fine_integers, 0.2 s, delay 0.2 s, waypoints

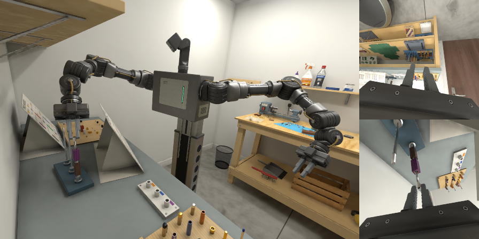R 686 -9 1083, 23 57 -79, -93 37 0, 12. L 94 702 974, 59 -32 -74, 54 84 7, 22. Base. Camera 917 616 1341, -79 -55 -28, -59 80 9
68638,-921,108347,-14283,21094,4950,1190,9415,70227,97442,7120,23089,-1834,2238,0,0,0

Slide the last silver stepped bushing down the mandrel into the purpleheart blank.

68585,-976,106842,-14292,21110,4936,856,9414,70179,97481,7123,23091,-1828,2238,-14,2,7
